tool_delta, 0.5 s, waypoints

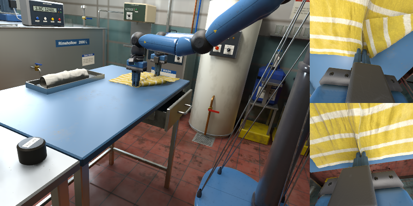R 47 320 1328, 0 100 0, -91 0 42, 4. L -72 320 1060, -1 100 0, 91 1 -41, 6. Base. Camera 1194, 4 37 93, 100 -10 0

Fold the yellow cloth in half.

R499500485499500500502 L500500485501501500494 B500500500
